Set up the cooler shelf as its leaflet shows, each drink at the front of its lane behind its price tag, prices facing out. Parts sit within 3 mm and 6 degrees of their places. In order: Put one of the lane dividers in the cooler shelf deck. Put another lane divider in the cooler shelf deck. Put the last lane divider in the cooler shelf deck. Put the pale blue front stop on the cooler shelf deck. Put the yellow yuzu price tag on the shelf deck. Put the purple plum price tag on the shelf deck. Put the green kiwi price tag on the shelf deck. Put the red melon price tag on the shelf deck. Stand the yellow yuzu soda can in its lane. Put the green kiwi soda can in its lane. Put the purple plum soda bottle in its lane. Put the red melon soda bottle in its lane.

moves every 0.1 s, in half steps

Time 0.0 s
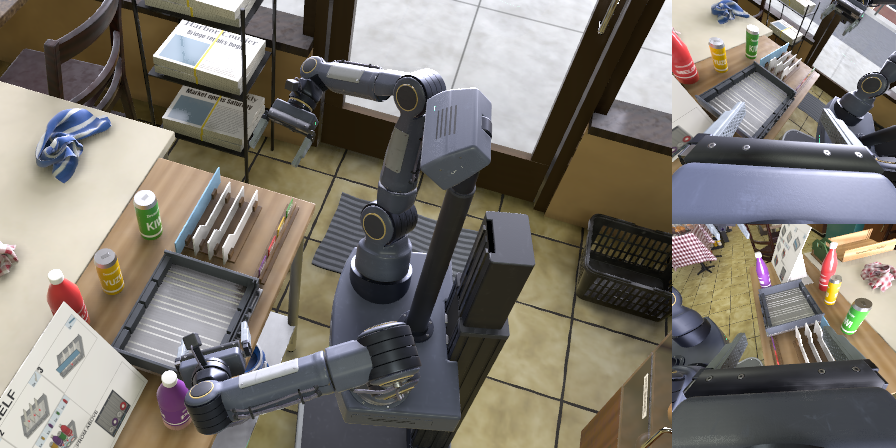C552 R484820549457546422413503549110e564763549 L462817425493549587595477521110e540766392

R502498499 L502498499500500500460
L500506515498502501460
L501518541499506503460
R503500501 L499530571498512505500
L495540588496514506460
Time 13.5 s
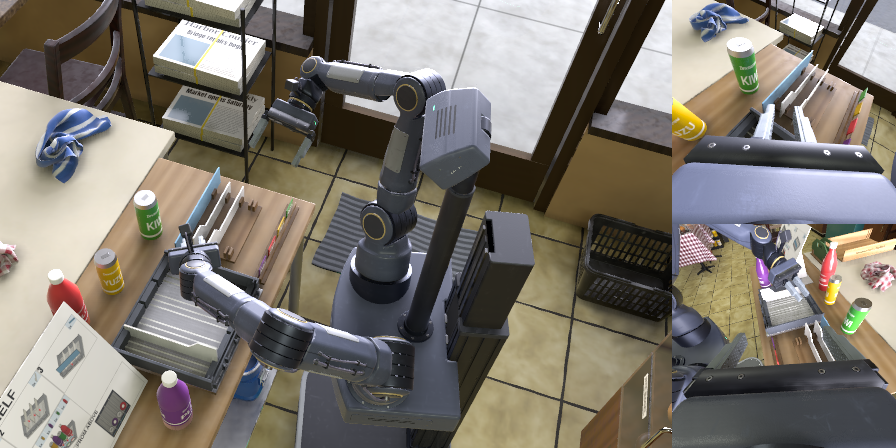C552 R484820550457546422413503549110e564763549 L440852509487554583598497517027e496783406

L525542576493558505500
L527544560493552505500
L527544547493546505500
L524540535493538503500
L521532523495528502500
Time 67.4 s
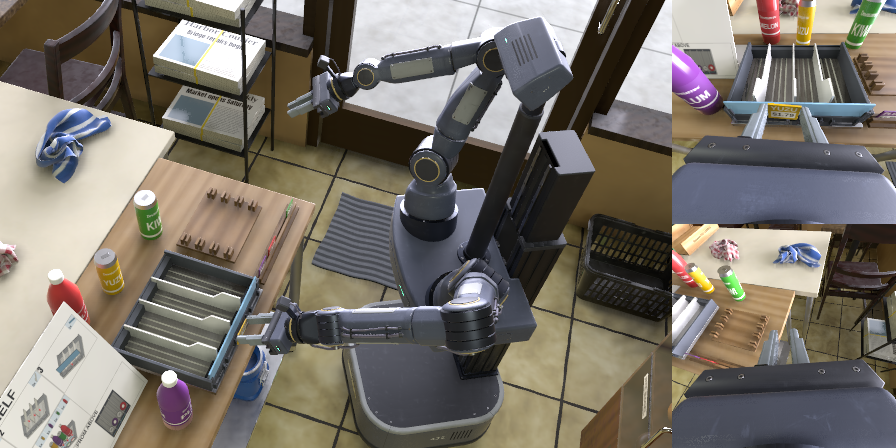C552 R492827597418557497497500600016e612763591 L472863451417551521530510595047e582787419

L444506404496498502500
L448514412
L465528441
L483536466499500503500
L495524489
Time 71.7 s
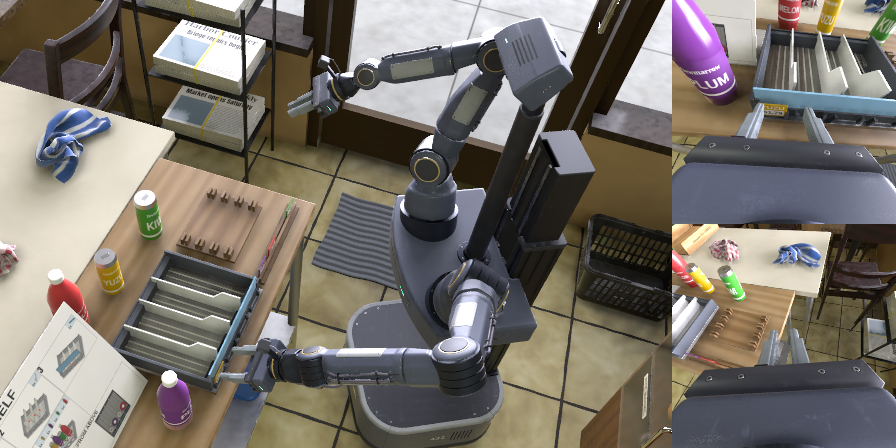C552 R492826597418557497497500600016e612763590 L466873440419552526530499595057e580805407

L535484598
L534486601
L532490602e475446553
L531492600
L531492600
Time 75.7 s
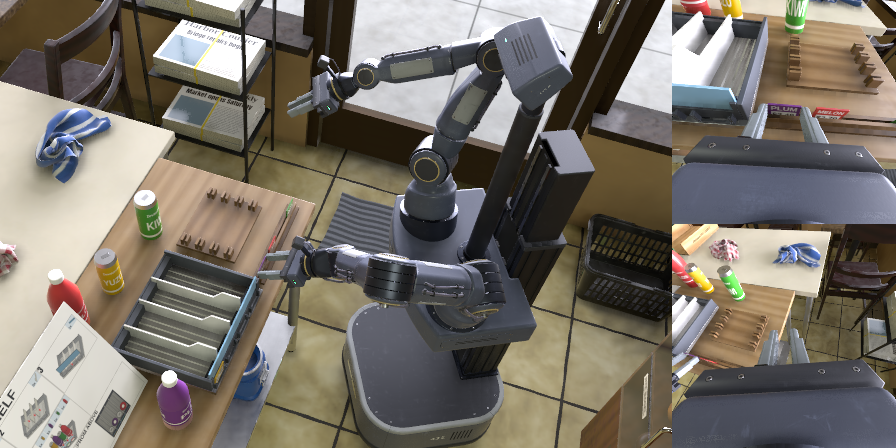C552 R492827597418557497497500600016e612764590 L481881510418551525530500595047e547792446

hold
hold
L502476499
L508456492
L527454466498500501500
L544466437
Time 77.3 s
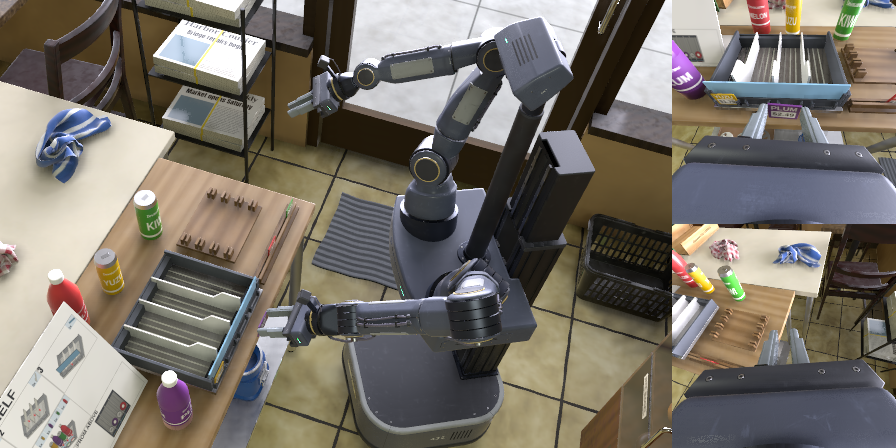C552 R492827597418557497497500600016e612764590 L482867460417551521530509595047e584783422

L416494450
L420500452496500502500
L443514466
L472524482
L491518495499498503500
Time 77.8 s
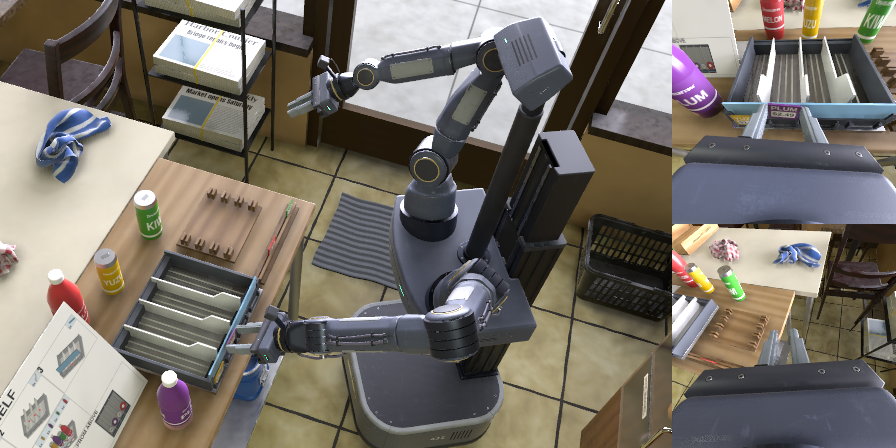C552 R492827597418557497497500600016e612764590 L467870451416551520530512595047e575792418

L499506498
hold
hold
L501498502
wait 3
L503502501498500496500
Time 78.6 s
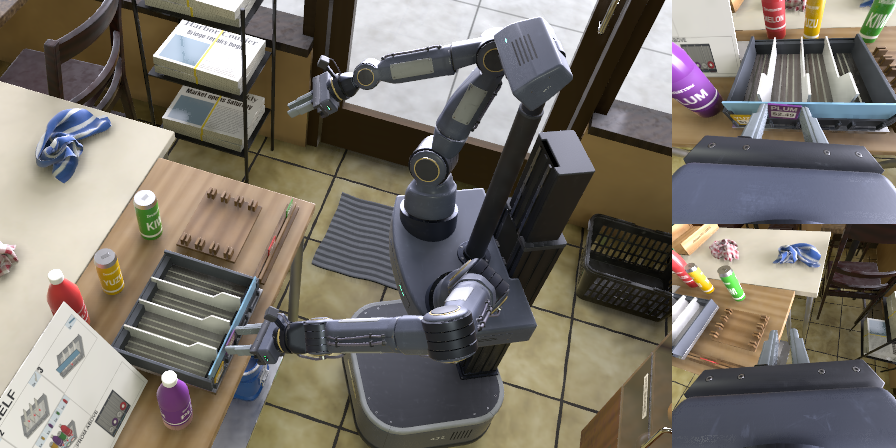C552 R492827597418557497497500600016e612764590 L467870451416551520529512595047e574793418

L501506502
L499508503498500496500
L499510503
L500508504
L502506504
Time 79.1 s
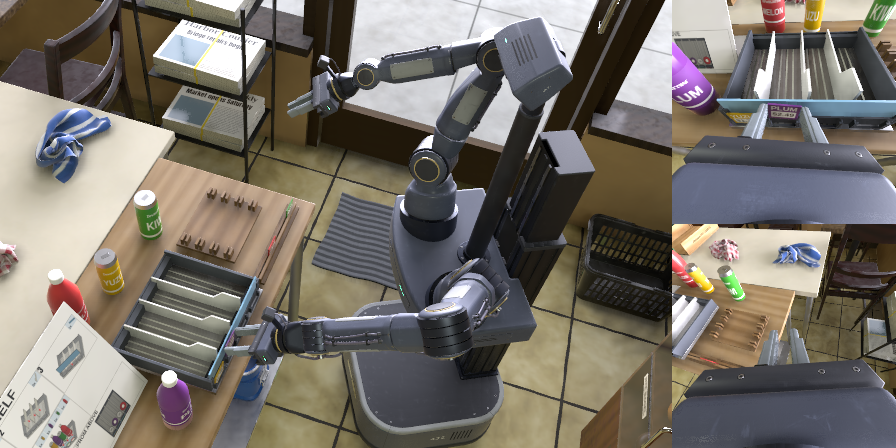C552 R492827597418557497497500600016e612764590 L466873452417553519530512595047e572793419

L503506503
L503508503502500499500
L503514501510500498500
L501518497515500495500
L503522497517502495500
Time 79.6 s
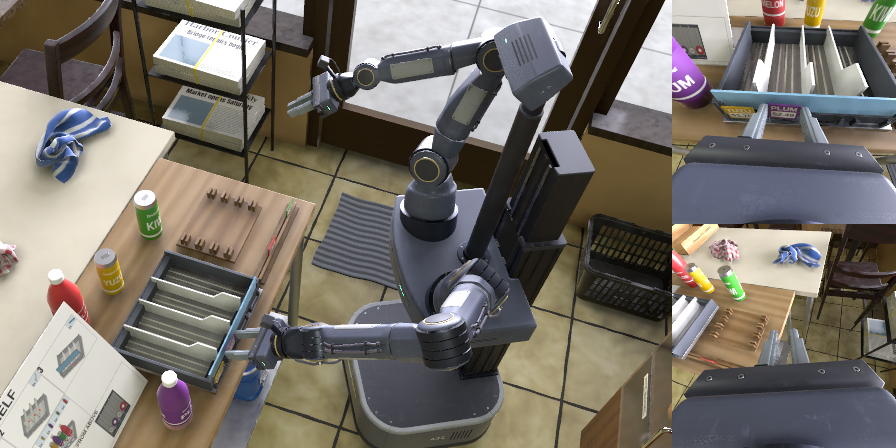C552 R492827597418557497497500600016e612764590 L466877451419554523530504595047e572797416

L501518497514500496500
hold
hold
hold
L502500499500500500510
hold
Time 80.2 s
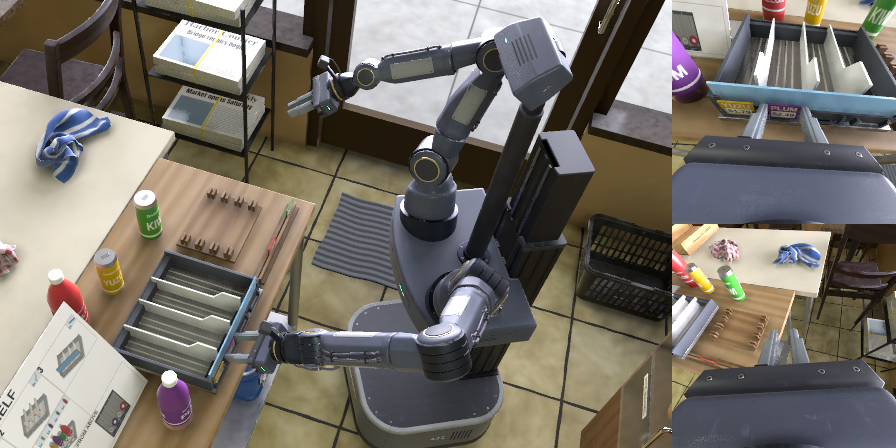C552 R492827597418557497497500600016e612764590 L466879451419553526530500595047e572802412

hold
hold
hold
hold
hold
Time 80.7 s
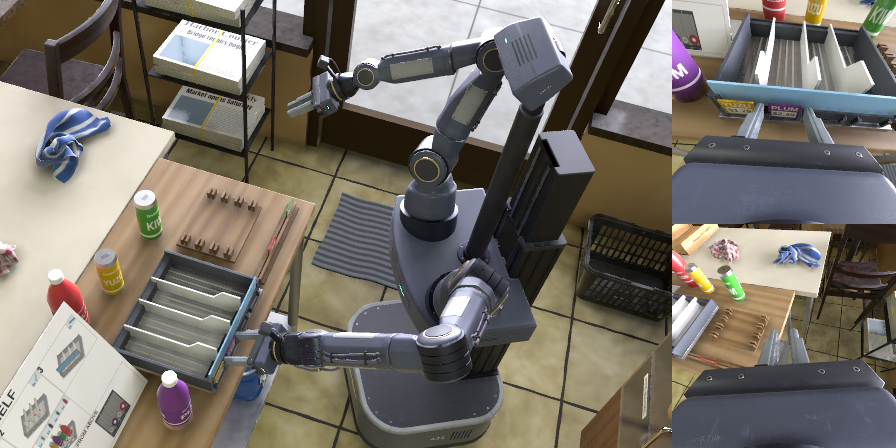C552 R492827597418557497497500600016e612764590 L466879451419553526530500595057e573802412

hold
hold
L516480506
L530464517
L537464554e507444536
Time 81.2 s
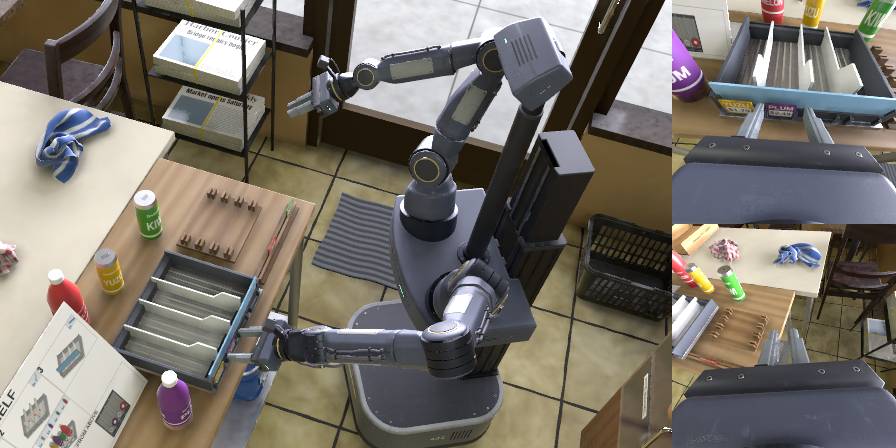C552 R492827597418557497497500600016e612764590 L469875452419553525530500595057e575798413

L538476590e486440557
L536486606501500502500e473444567
L536492606
L536492606
L535492609
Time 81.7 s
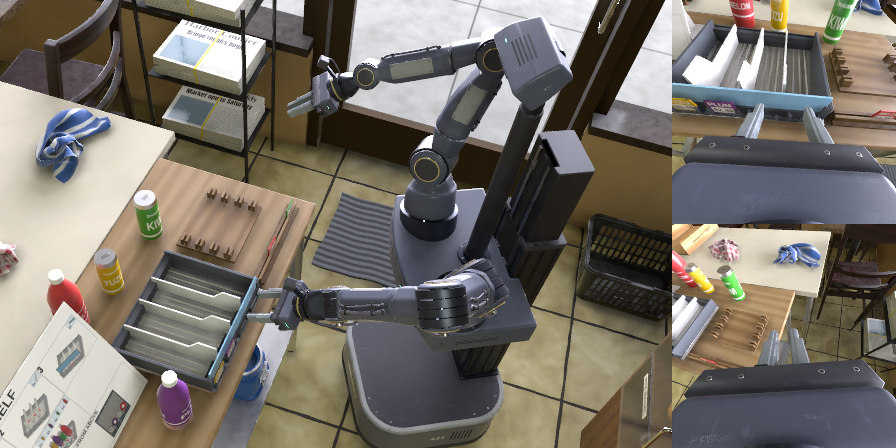C552 R492827597418557497497500600016e612763590 L478872478419552526530499595057e569784430

L535494609
L534494612
L535494609
L535494609499500503500
L534494607e465492579
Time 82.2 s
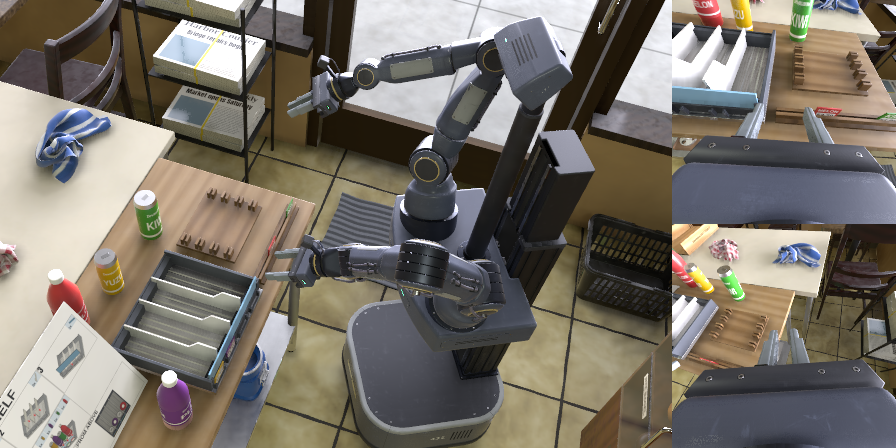C552 R492827597418557497497500600016e612763590 L487870507418552525530500596057e559780448

L536494611e467494584
L535492609e472496585
L535494609e474500584
L533496610e477506587
L533496608e482510587
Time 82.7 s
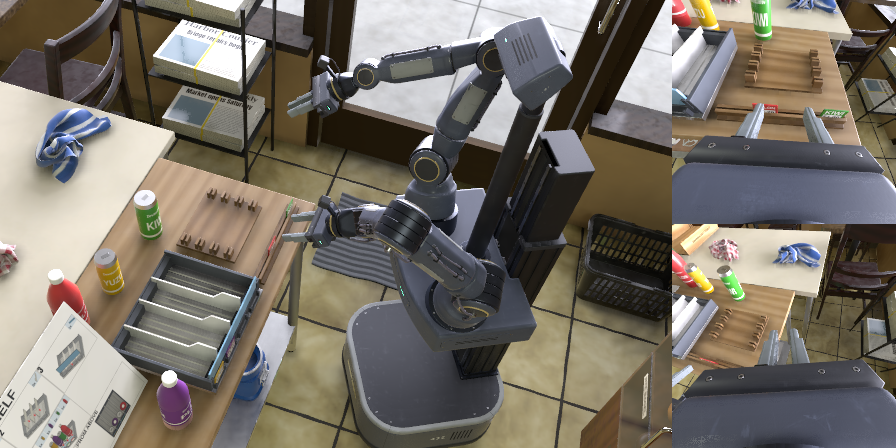C552 R492827597418557497497500600016e612764590 L496869536418552525530500596057e552780471

L532498606e484512588
L528504602501502502500e483518586
L511518574
L496528539
L491520515
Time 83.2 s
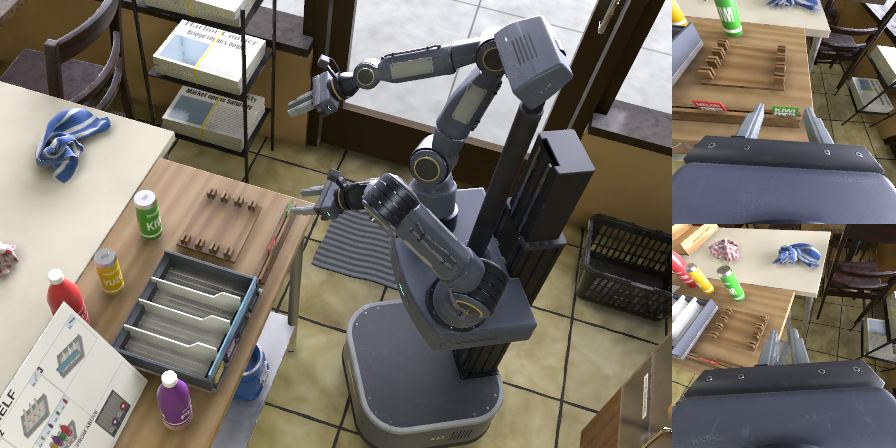C552 R492827597418557497497500600016e612763590 L500873558418551526530501595057e547785490

hold
hold
hold
hold
L496514500
L490530502
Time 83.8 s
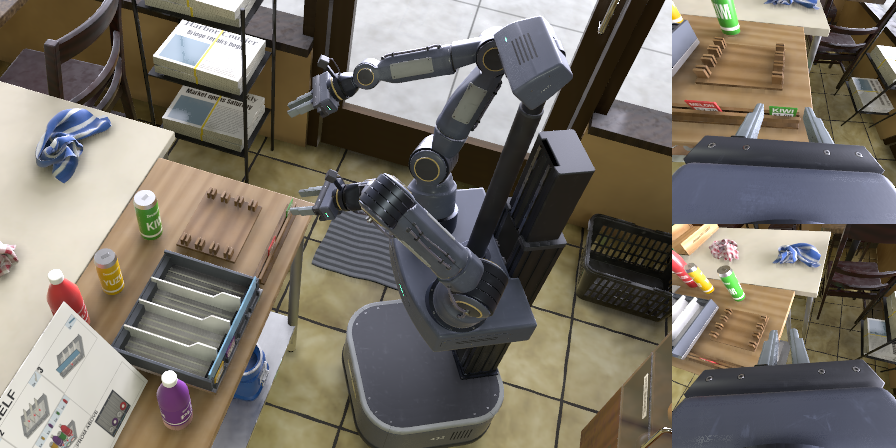C552 R492827597418557497497500600016e612763591 L499875559418551526530500595057e546787491

L486534502
L486526502
L492514501
hold
hold
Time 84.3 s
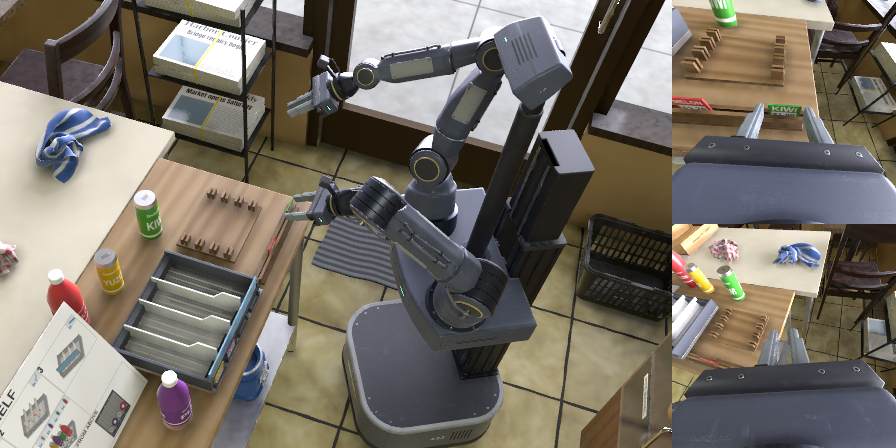C552 R492827597418557497497500600016e612763590 L496881560418551526530500595057e542791493

hold
hold
L502498499502498499485
hold
L502500499500500500500
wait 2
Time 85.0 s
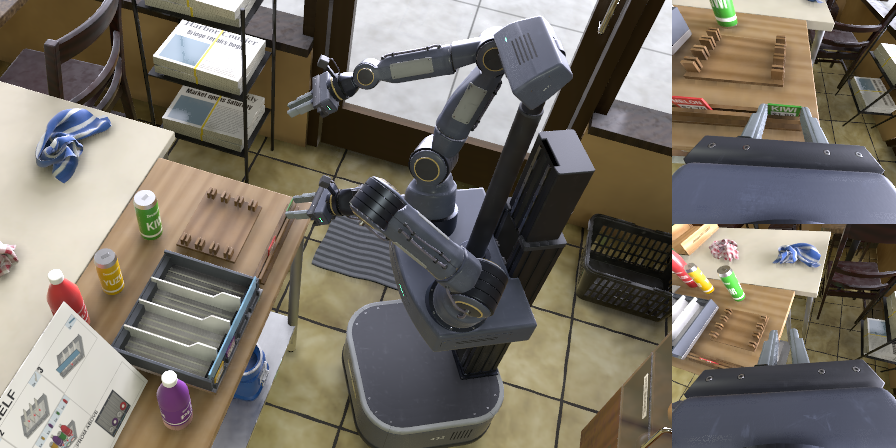C552 R492827597418557497497500600016e612763591 L496880560418551526530500595047e542792493

hold
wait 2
L503476492
L503454483500500500500
L506450449503500501500
L509466413504500500500
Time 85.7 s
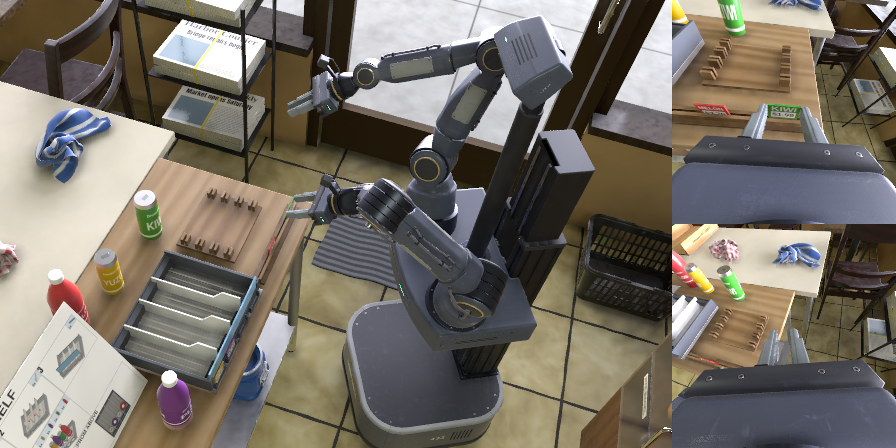C552 R492827597418557497497500600016e612763591 L496873552418551526530499595047e546786487

L509480391504500498500
L507486388504500498500
L503488389
L499490389504500498500
L491490390
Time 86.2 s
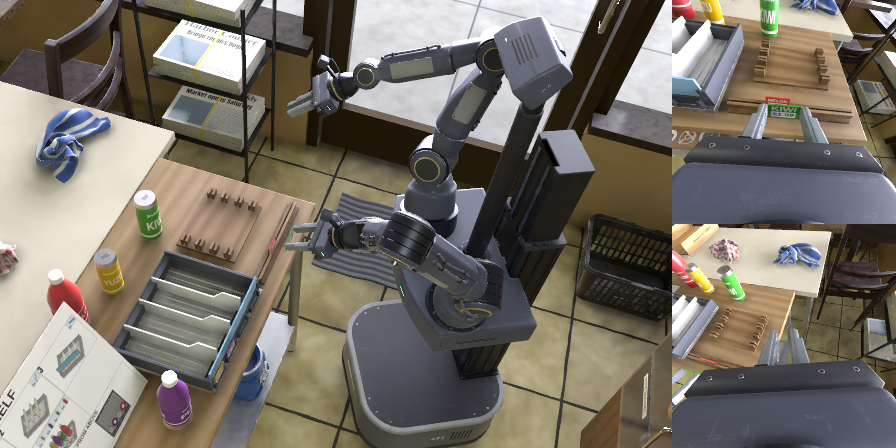C552 R492827597418557497497500600016e612763591 L497870523419551528530495595047e554779461

L485490386504500498500e558486413
L477490388504500500500
L470488393504498500500
L460488395504498498500
L455488399504500498500
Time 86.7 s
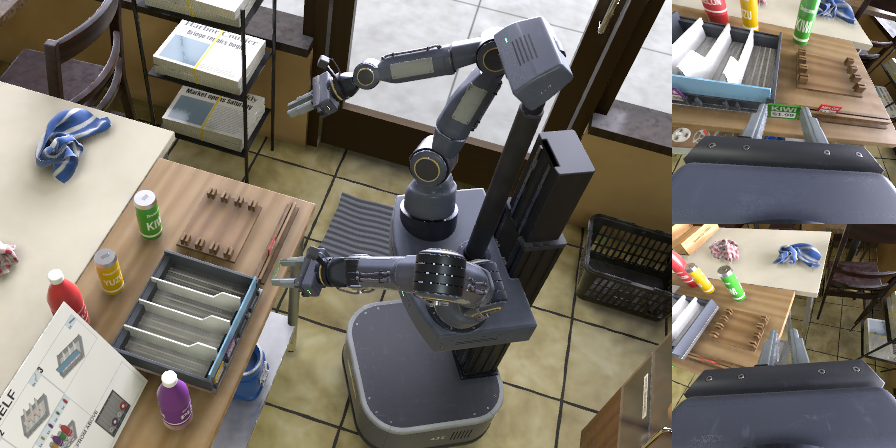C552 R492827597418557497497500600016e612763591 L488867495419551530530492595047e568778440

L449490400
L443490401504500500500
L441494406
L443500411504500500500
L461514436
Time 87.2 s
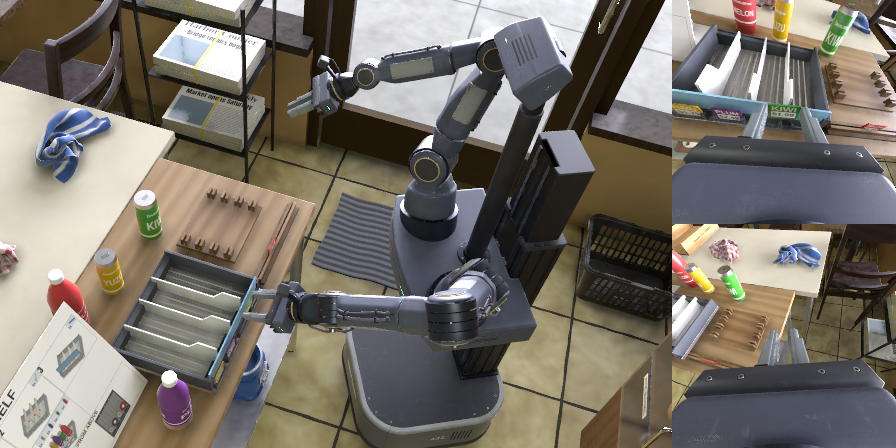C552 R492827597418557497497500600016e612763591 L473867470420551532530488595047e574787423

L476526460
L492520488
hold
hold
hold
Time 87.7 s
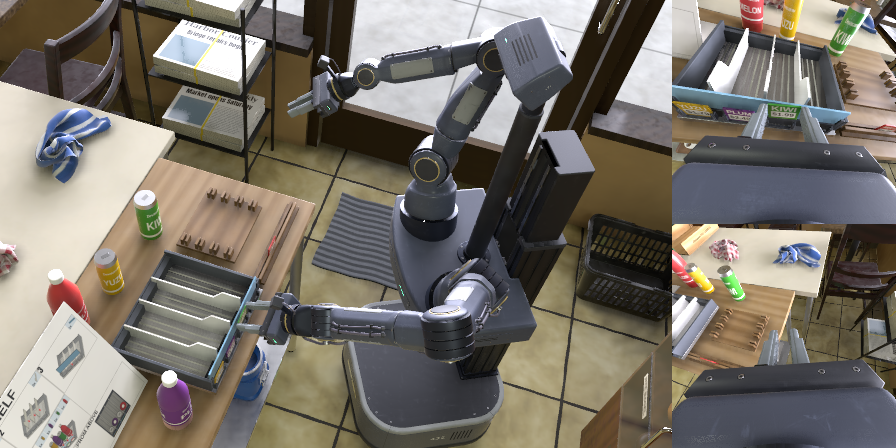C552 R492827597418557497497500600016e612763590 L472870467420550532530488595047e573793418

hold
L503502501500500496500
L503506501500500491500
L501508502501500493500
L497508503
L498508501
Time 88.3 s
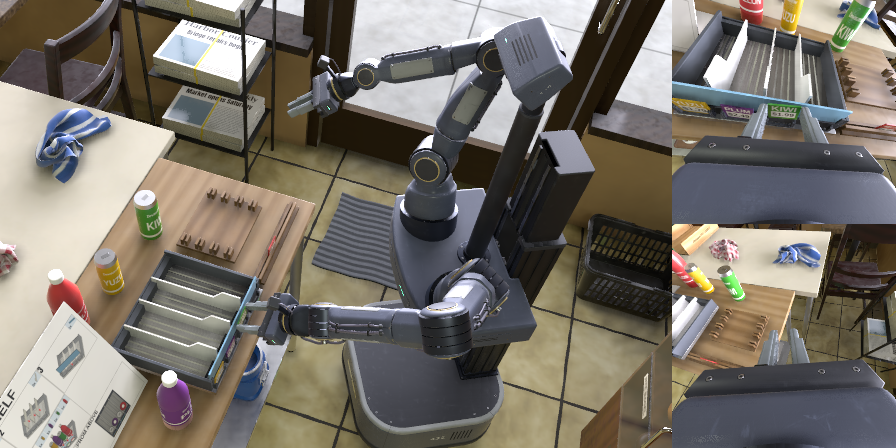C552 R492827597418557497497500600016e612763590 L471872468422554532529486595047e572793419

L499506498
L501506497
L501508497498500501500
L503514501492500501500
L504520505485502505500
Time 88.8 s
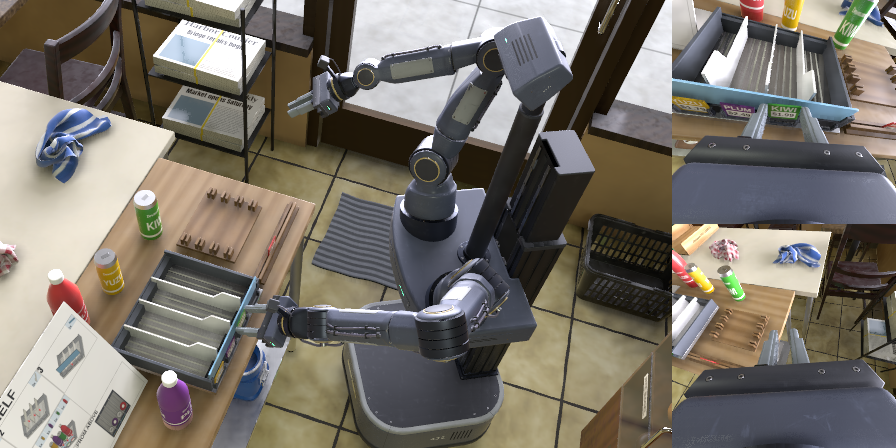C552 R492827597418557497497500600016e612763590 L471875467422554531530488595047e570794419

L504520505483500505500
L504518505488500503500
L503508503494500501500
hold
L503498501498500501500
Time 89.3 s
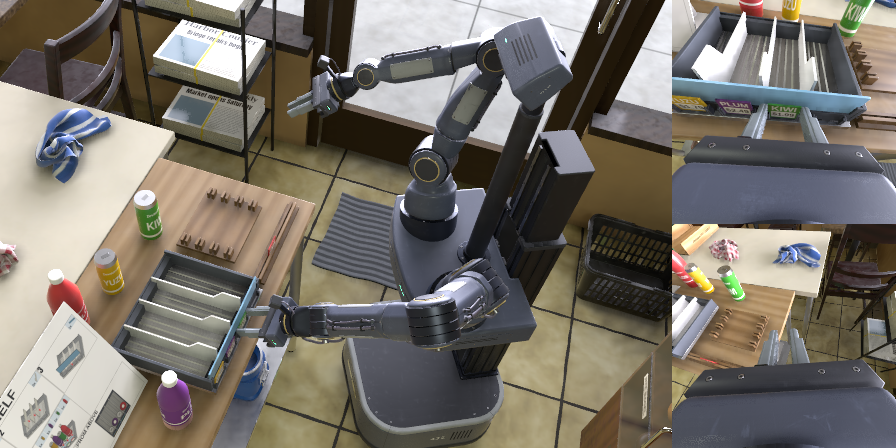C552 R492827597418557497497500600016e612763590 L471878468420555526530498595047e567792423

hold
hold
L503498501500500500510
hold
hold
hold
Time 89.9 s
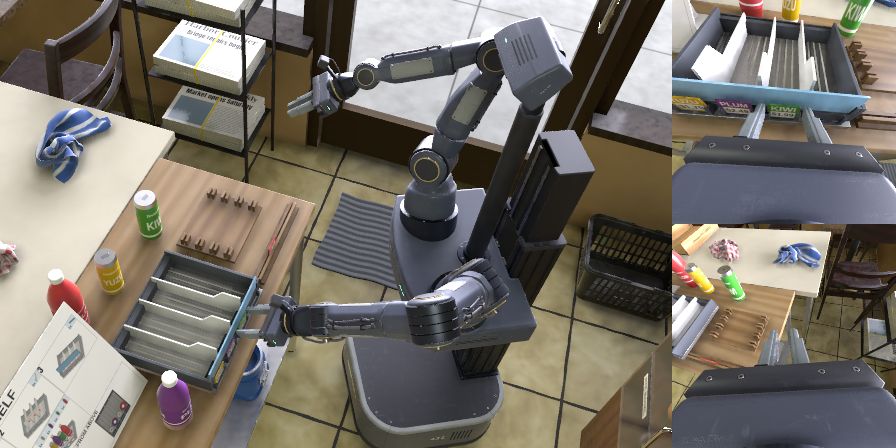C552 R492827597418557497497500600016e612763590 L472878468420555526530499595058e566792424

hold
hold
L515482504
L528466514e525464517
L534464546501500502500e514454542
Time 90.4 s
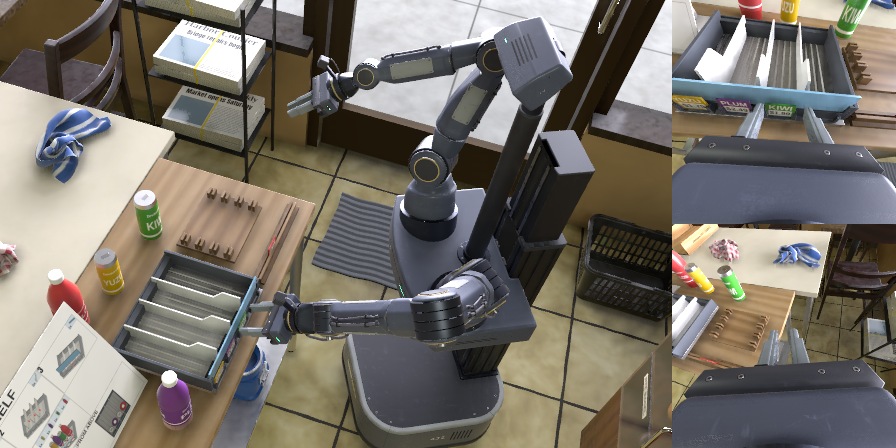C552 R492827597418557497497500600016e612763590 L474875469420555526530498595057e569788425

L536474582e493454562
L535482603
L534486605499500503500
L534490605
L533490604
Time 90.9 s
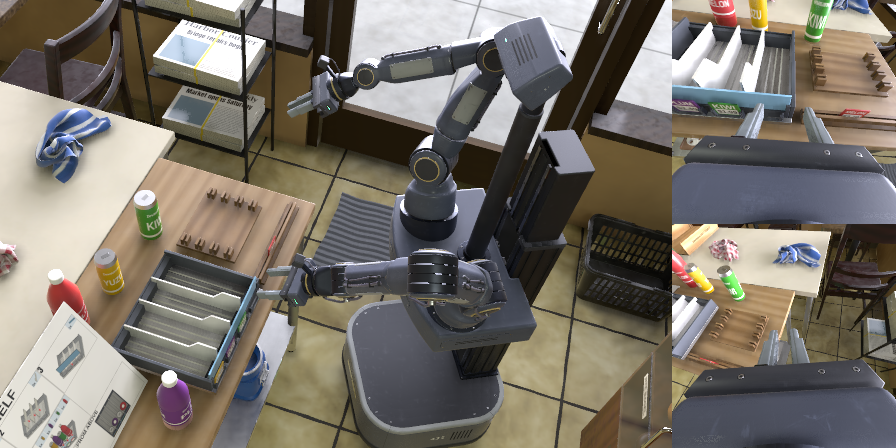C552 R492827597418557497497500600016e612763590 L483871494419553526530499595057e565779443

L534490605499500503500
L532494606
L529498605
L524502599e469502579
L509516570501500502500e466512561
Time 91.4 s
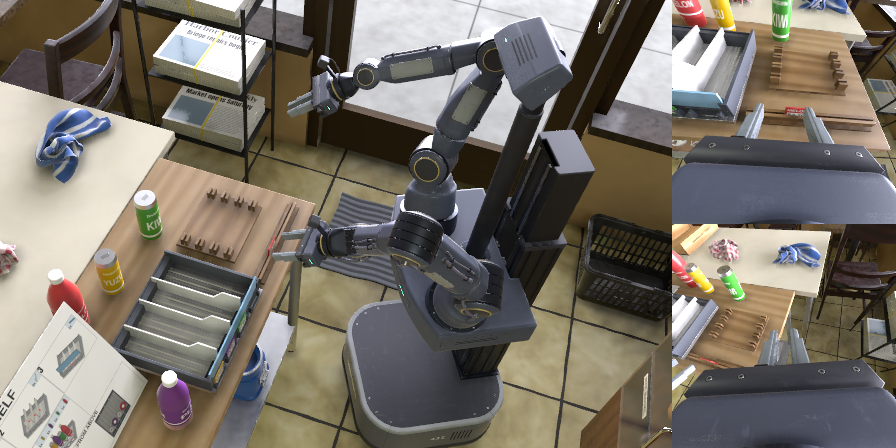C552 R492827597418557497497500600016e612763590 L490870521419552526530500595057e557777462

L496526539e463522536
L492520512
hold
hold
hold
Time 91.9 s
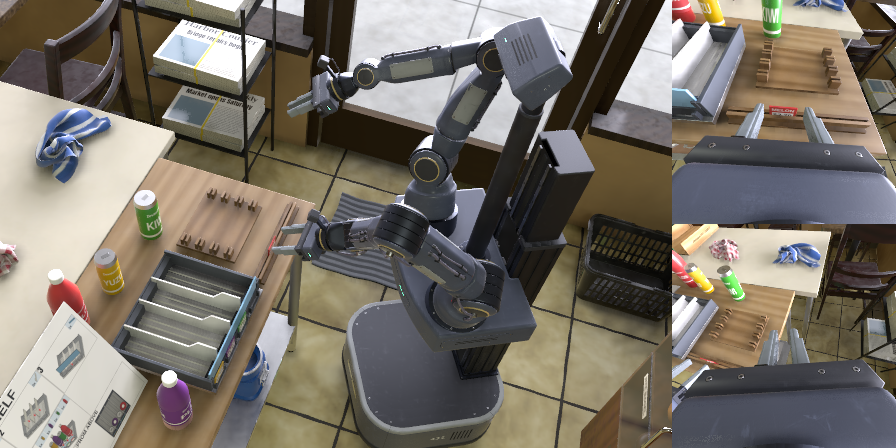C552 R492827597418557497497500600016e612764590 L489874526418552526530500595057e552780467

hold
L496514500498502501500
L490528502
L486534504
L486526504
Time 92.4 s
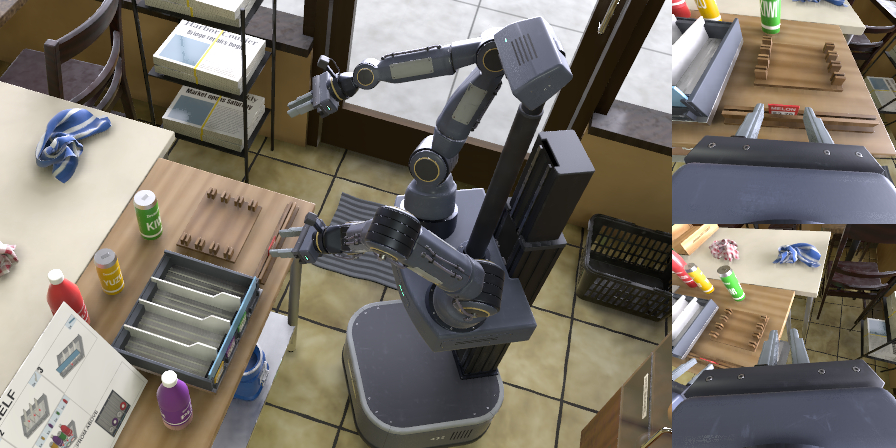C552 R492827597418557497497500600016e612764590 L487878527419552526531501595057e547784468

L492514501
L498504501
hold
L502500499
hold
hold
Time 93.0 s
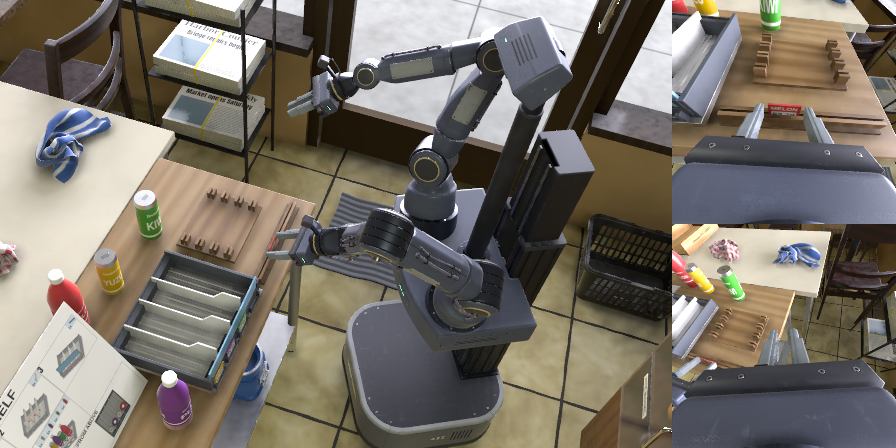C552 R492827597418557497497500600016e612764590 L486881527418552526531500595057e545786468

hold
L502498499500500500485
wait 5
L502498499500500500495
hold
hold
L502476499
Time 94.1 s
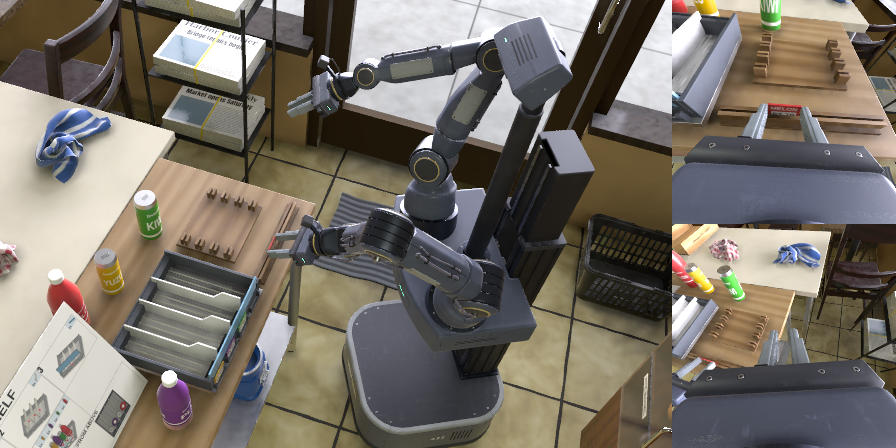C552 R492827597418557497497500600016e612764590 L486881527419552526531501595047e545786468

L502452499503500501500
L504428489504500500500
L504420474504500498500
L505436447505500498500
L506464421505500498500
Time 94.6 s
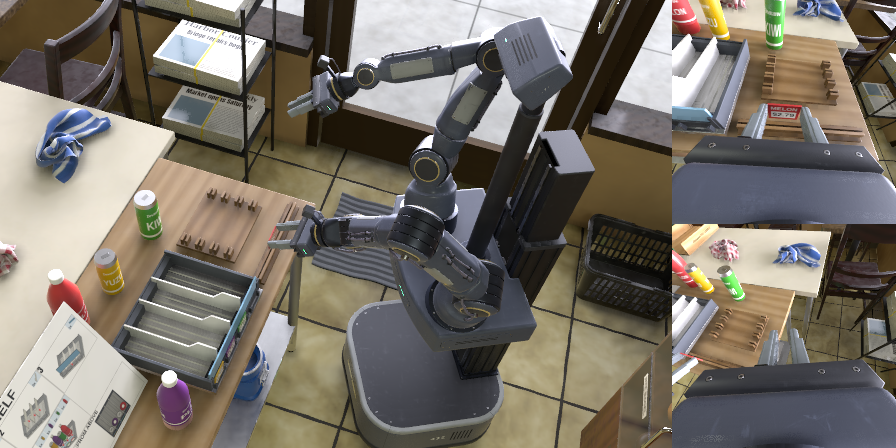C552 R492827597418557497497500600016e612764590 L486865522419552528531497595047e560775461

L501484403506500499500
L493494400506500499500
L480498401505498498500
L472500407505498498500
L465508411506500499500
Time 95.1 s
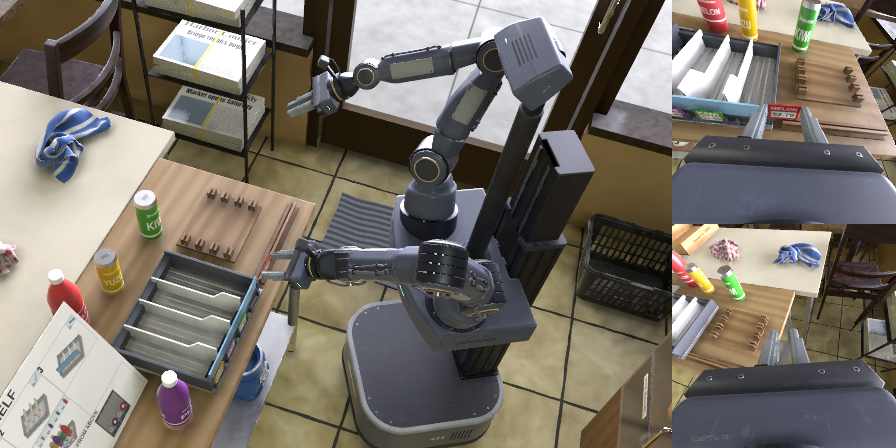C552 R492827597418557497497500600016e612764590 L483863497420552530530492595047e570776442

L464520420506500499500
L475532450e486538454
L491536480503500501500e478532475
L498524496
L502510499
